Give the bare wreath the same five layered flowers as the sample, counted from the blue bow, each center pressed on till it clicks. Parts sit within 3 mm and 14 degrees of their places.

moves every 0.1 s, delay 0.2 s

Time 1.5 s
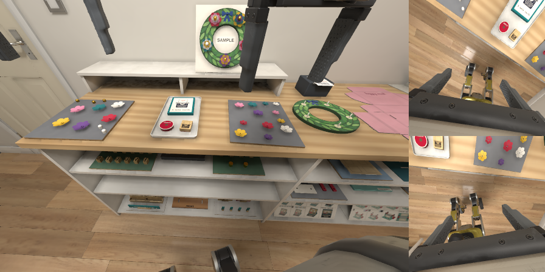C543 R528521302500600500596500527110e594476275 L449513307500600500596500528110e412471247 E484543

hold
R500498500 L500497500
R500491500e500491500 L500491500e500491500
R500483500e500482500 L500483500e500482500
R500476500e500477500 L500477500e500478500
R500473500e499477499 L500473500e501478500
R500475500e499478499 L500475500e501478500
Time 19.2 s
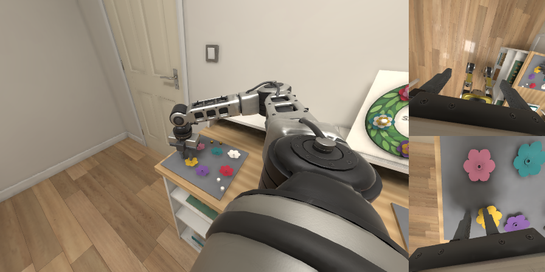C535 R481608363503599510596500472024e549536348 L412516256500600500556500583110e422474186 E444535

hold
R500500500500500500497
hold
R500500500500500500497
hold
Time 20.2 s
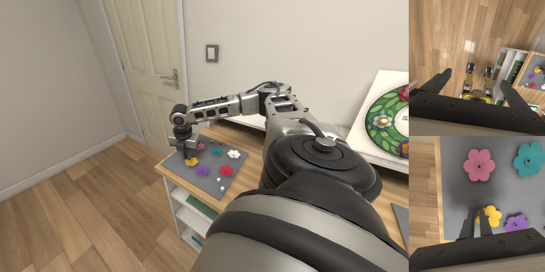C535 R481608363503599510596500472009e549536348 L412516256500600500556500583110e422474186 E444535

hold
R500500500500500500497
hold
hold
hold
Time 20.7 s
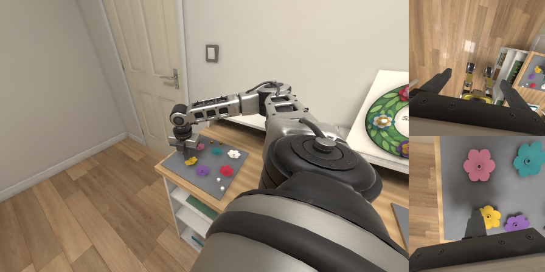C535 R481608363503599510596500472000e549536348 L412516256500600500556500583110e422474186 E444535

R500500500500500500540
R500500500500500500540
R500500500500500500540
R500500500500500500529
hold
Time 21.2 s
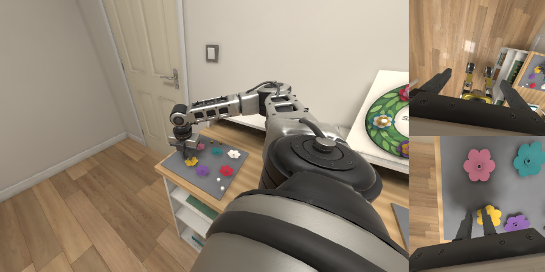C535 R481608363503599510596500472046e549536348 L412516256500600500556500583110e422474186 E444535

hold
R500494500
R501484500
R501478501
R500478501
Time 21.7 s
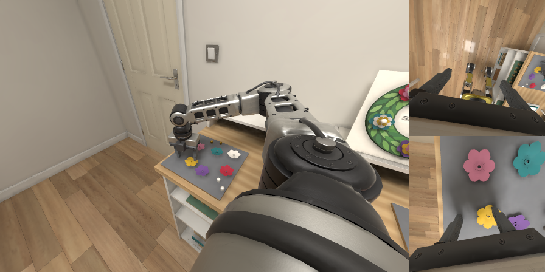C535 R481606363503599510596500472066e550536348 L412516256500600500556500583110e422474186 E444535

R500484500
R500492500
hold
hold
hold
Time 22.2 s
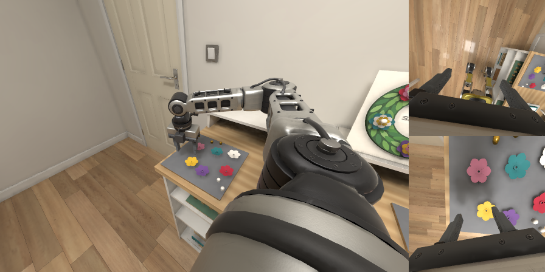C535 R481598363503599510596500472066e551535348 L412516256500600500556500583110e422474186 E444535

hold
R503502497500496500500
R506503495500492500500
R508504493500489500500
R509505491501487500500
R509505492501489501500
